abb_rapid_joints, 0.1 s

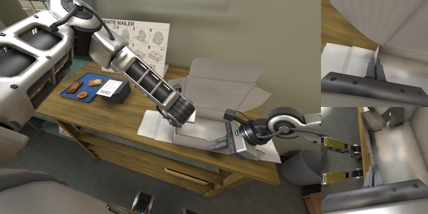R joints 91 52 -116 119 -83 42 -37, 349 -102 37, -4 50 -86, 100 7 -1, 3. L joints 100 13 -126 112 -129 67 119, 445 44 37, 55 4 -83, 8 -100 0, 3. Torso joints 384. Base. Head 17 48. Camera 113 23 456, 64 19 -74, 29 -96 0
T_ROB_R: MoveAbsJ [90.7,52.1,-116.2,118.8,-83.1,41.6,-36.7], vmax, fine, tool0;
T_ROB_R: g_MoveTo 2.5;
T_ROB_L: MoveAbsJ [99.6,12.7,-126.0,111.8,-129.4,67.4,119.5], vmax, fine, tool0;
T_ROB_L: g_MoveTo 2.9;
Set_torso [384.3];
Set_base [0.0,0.0,0.0];
Set_head [16.9,48.0];

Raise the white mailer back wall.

T_ROB_R: MoveAbsJ [90.2,51.6,-116.7,118.1,-84.9,40.3,-34.9], vmax, fine, tool0;
T_ROB_R: g_MoveTo 0.6;
T_ROB_L: MoveAbsJ [99.0,12.9,-125.9,111.3,-127.5,65.7,118.0], vmax, fine, tool0;
T_ROB_L: g_MoveTo 4.6;
Set_torso [383.4];
Set_base [-0.1,0.0,0.0];
